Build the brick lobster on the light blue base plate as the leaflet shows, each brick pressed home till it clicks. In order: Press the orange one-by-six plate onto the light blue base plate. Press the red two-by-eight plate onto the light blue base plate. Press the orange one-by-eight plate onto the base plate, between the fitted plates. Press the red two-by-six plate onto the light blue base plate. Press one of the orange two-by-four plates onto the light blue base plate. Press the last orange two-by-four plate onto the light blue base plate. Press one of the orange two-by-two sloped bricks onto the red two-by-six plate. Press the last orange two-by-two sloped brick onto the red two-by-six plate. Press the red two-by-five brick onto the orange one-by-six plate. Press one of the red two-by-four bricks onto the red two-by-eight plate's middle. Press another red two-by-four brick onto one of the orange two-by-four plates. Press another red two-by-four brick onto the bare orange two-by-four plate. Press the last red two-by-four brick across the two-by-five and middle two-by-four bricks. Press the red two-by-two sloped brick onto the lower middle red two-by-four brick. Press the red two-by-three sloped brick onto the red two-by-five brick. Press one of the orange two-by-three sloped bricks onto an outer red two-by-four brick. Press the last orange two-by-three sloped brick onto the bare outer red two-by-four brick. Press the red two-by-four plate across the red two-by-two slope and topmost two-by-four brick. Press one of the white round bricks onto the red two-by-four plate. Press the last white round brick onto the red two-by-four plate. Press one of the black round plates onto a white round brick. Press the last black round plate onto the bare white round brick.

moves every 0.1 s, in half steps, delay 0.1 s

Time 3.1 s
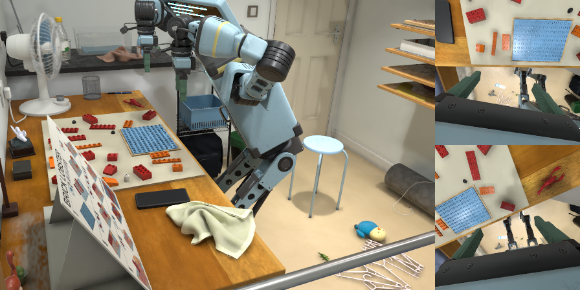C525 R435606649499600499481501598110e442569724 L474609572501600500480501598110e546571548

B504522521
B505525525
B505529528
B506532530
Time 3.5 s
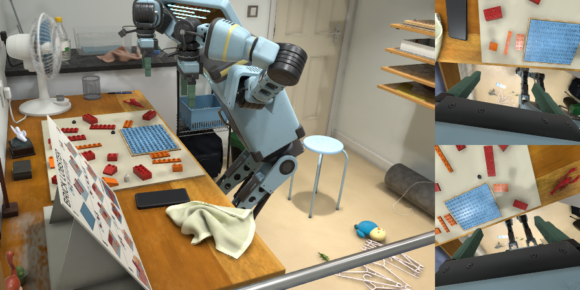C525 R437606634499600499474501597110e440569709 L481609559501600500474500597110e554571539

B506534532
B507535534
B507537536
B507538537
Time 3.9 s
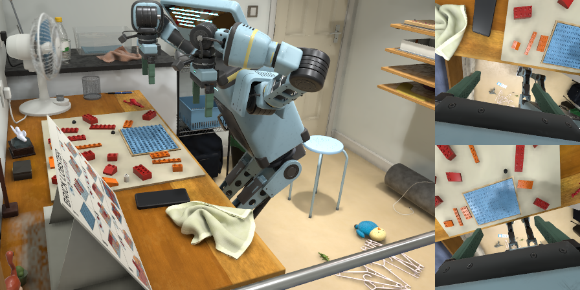C525 R443606609499600499465501594110e438569684 L494609539501600500465500594110e569571527

B507538537
B507537536
B507537536
B506536535
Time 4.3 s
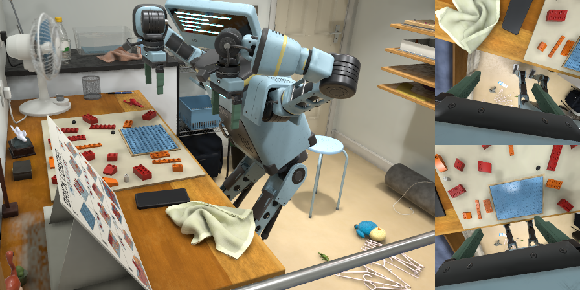C525 R452606582499600499455500589110e439569656 L511609518501600500455500589110e586572515

B506534533
B506531530
B505528527
B505525524
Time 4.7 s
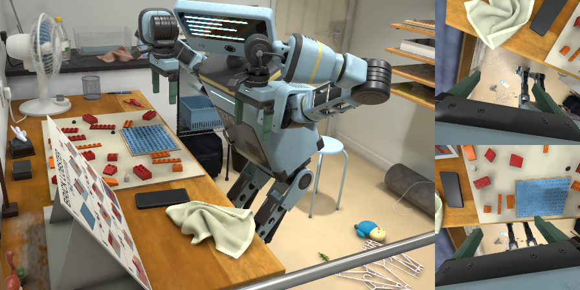C525 R463606559499600499446500584110e443569631 L528609501501600500446500584110e604572505

B504521521
B504517517
B503513513
B502509509
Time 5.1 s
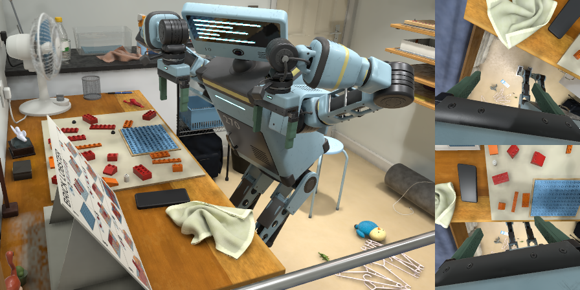C525 R472606544499600499441500581110e446569616 L540609491501600500441500580110e615572500

B501505505
hold
hold
hold
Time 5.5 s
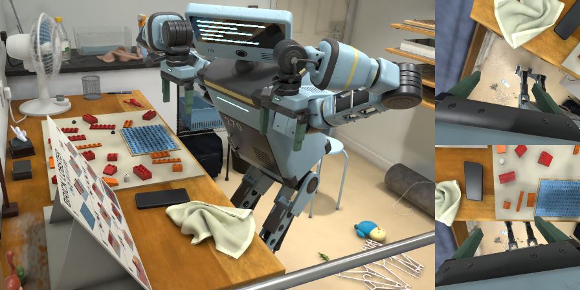C525 R474606541500600499439500580110e447569611 L544609488501600500439500579110e618571499

hold
hold
R498522501500502500500
R495546507500506500460
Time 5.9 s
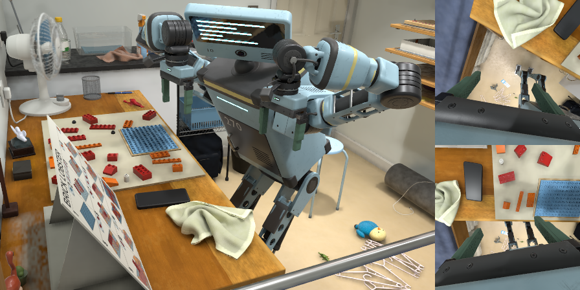C525 R474606541500600499439501580110e447569612 L543609489501600500439500579110e618571499

R488564514500514500460
R480572520500524500460
R477568529500530500460
R473564531500532500460e471512531
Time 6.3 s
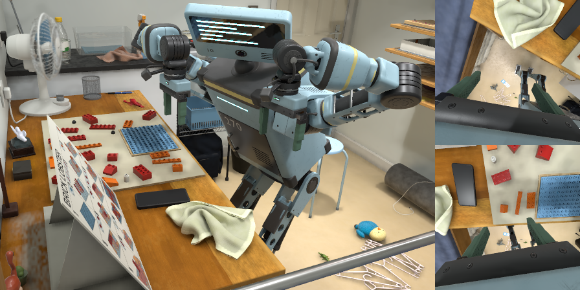C525 R472619544500600499448501585073e441573614 L543609489501600500439500579110e618571499

R475568530500532500460e473512531
R477576529500530500471
R482578522500522500500
R488574514500514500500
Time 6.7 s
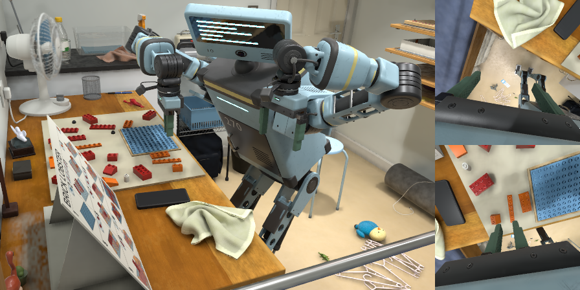C525 R466634550499600499470501595016e435577621 L543609489501600500439500579110e618572499

R495560507500508500500
R498544501
R500530500e498508497
R500522500
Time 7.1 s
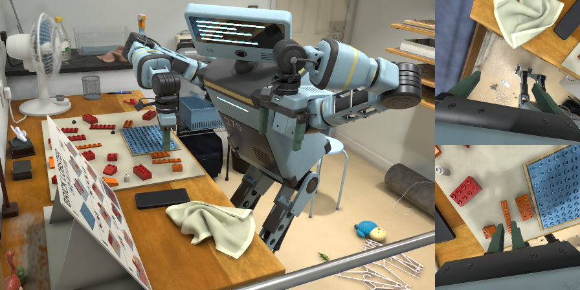C525 R464648552499600499477501597015e432583621 L543609489501600500439500579110e618572499

R500512500
hold
hold
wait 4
R501516502
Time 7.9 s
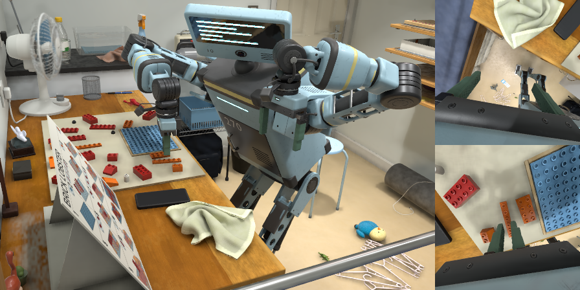C525 R465651552499600499476501597015e431583621 L543609489501600500439500579110e618572499

R501532502
R501532502
R500520500
R502510499
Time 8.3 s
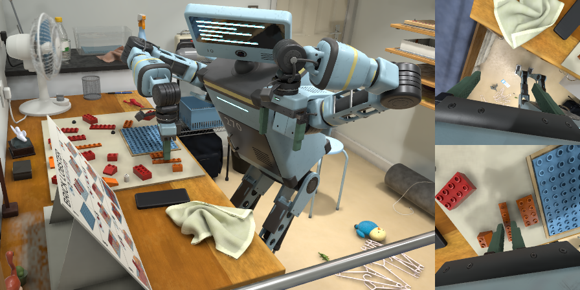C525 R465656552500600499477501597015e431586620 L543609489501600500439500579110e618572499

R502506499
hold
hold
R500500500500500500485
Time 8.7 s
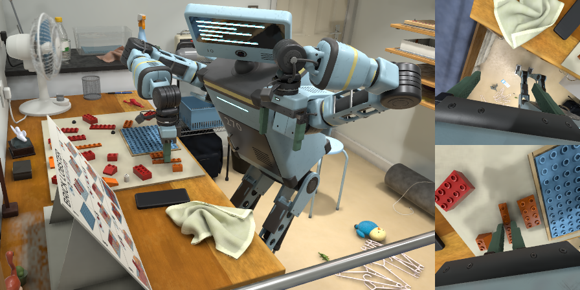C525 R465657552499600499476501597015e431587619 L543609489501600500439500579110e618572499

hold
hold
hold
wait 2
R500474500
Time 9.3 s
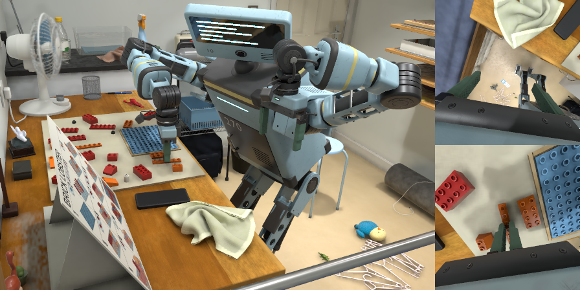C525 R465657552499600499476501597009e431587619 L543609489501600500439500579110e618572499

R497448505
R485440532500498500500e493468543
R468450563500494500500e481472573
R457466585500492500500e473486592
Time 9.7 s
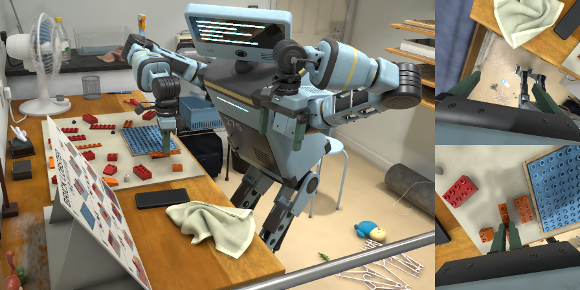C525 R464649555499600499476501597009e430582624 L543609489501600500439500579110e618571499

R453482595502492499500e471502602
R451490597502492499500e474508607
R451496597502492499500
R453502598503492500500
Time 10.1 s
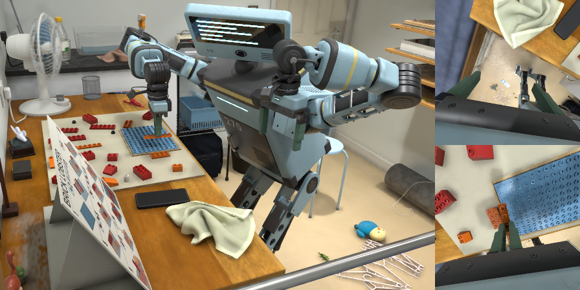C525 R454643574500600498470501595009e425582646 L543609489501600500439500579110e618572499

R453506598501492502500
R453512593500492500500e500532607
R459520583502492499500e506532595
R470528562
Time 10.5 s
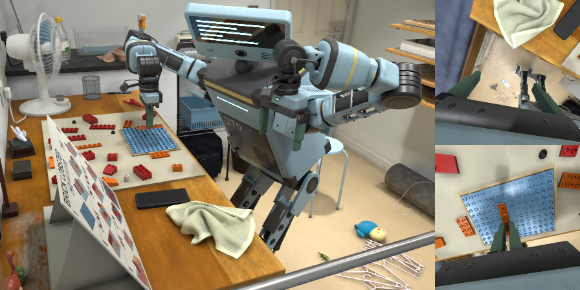C525 R444645595500600498464502593009e423588670 L543609489501600500439500579110e618572499

R481530538501498502500
R492528516
R498524504
R500514500
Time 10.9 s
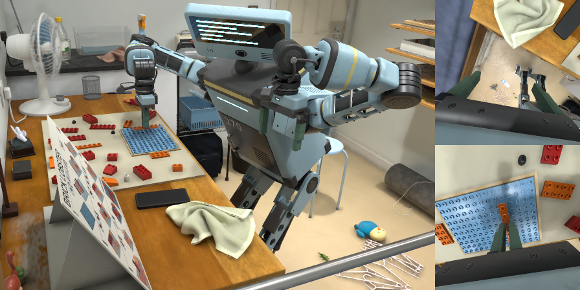C525 R439651605500600499462501592009e423594680 L543609489501600500439500579110e618572499

hold
hold
R500500500
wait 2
R500504500
R499508498
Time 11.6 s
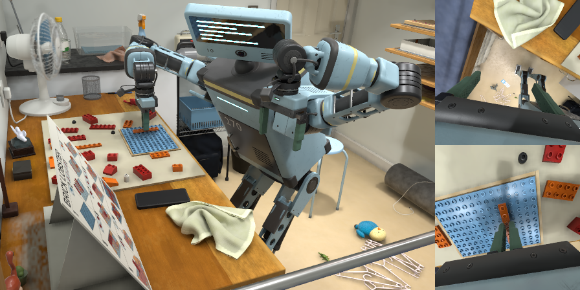C525 R439653605499600499462501592009e423595680 L543609489501600500439500579110e618571499

R499510498
R500508500
R500506500
R500508500
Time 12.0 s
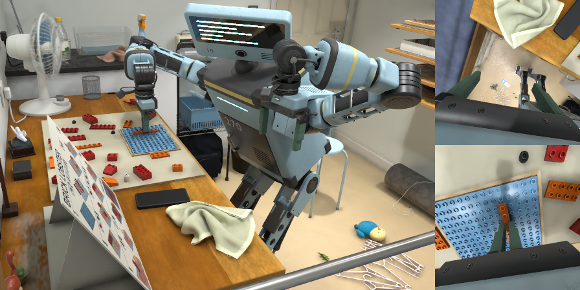C525 R439654605500600499462501592009e423596680 L543609489501600500439500579110e618571499

R500514500
R500520500
R500528500500500500500
R500530500
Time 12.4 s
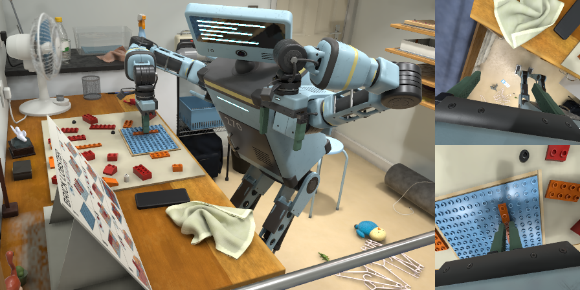C525 R439656605499600499462501592009e423596680 L544609489501600500439500579110e618571499

R500530500
R500526500
R500516500e500498497
R500504500
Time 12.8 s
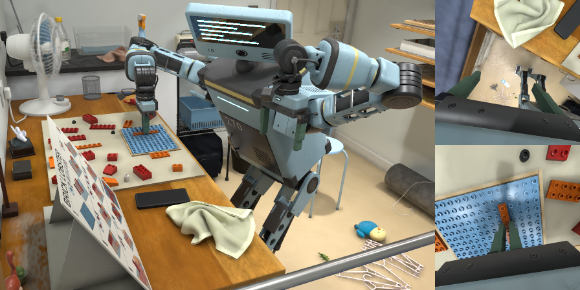C525 R439656605498600499462501592009e423597680 L544609489501600500439500579110e618571499

R500500500
hold
hold
hold
R500500500500500500513
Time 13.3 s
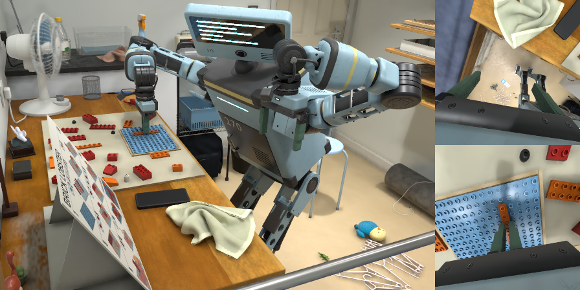C525 R439656605499600499462501592009e423596680 L543609489501600500439500579110e618572499

hold
hold
hold
hold
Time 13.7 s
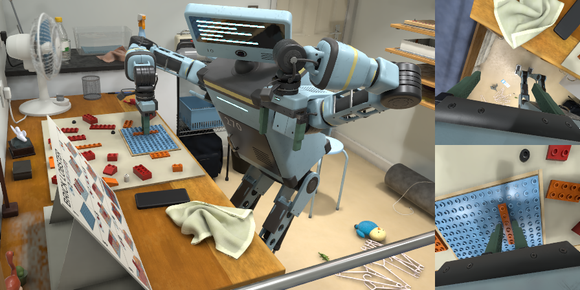C525 R439656605499600499462501592022e423596680 L543609489501600500439500579110e618572499

hold
R496478498
R483456495500500500509
R455454487
R426464480
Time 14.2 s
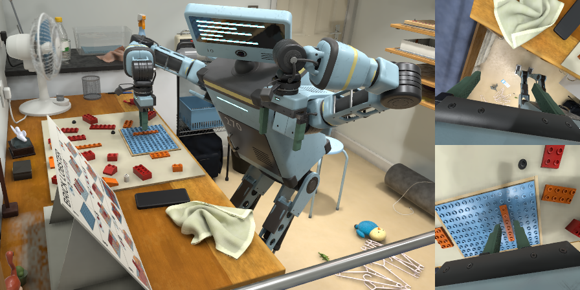C525 R436650604499600499462501592031e423594680 L543609489501600500439500579110e618571499

R407476476e496494482
R403484474e496490475
R402490475500500500500
R402494475
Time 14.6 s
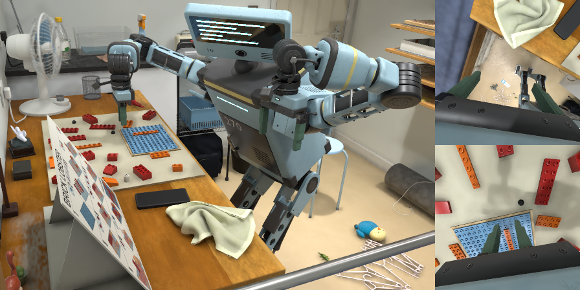C525 R417645599499600499462501592031e423593677 L543609489501600500439500579110e618571499

R401498474
R399500472
R399502472e491502443
R401506474e492504438
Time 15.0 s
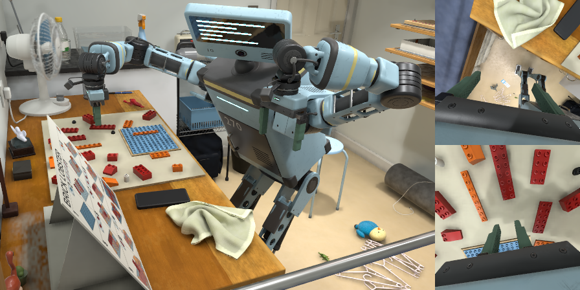C525 R395644593500600499462501592031e420594668 L543609489501600500439500579110e618571499

R407510476e492508435
R416514477e496512437
R435518482
R455520487
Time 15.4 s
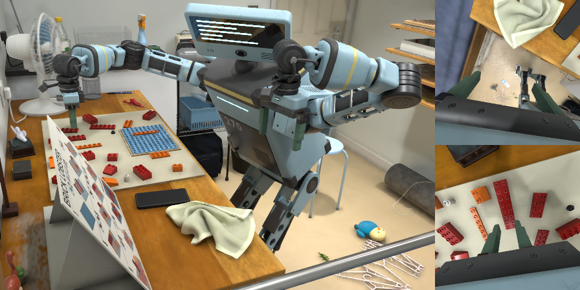C525 R376646588500600499462501592031e419596654 L543609489501600500439500579110e618571499

R475520494500498500500
R490520497
hold
R502504499
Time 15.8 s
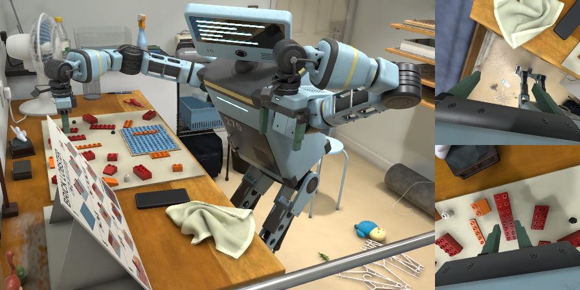C525 R371650587500600499461501592031e418599648 L543609489501600500439500579110e618572499

hold
R500500500
hold
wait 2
R499518498
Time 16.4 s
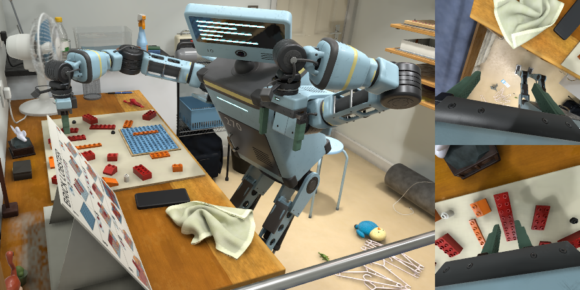C525 R371650587500600499461501592031e418599648 L543609489501600500439500579110e618572499

R496534498501502502500
R497532500
R499520498
R500512500
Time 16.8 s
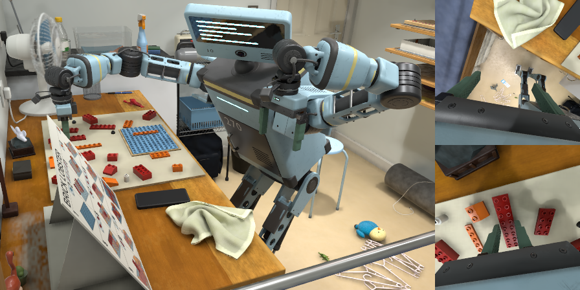C525 R371656587499600499462500592031e418601648 L543609489501600500439500579110e618572499

hold
hold
R500502500500500500469
hold
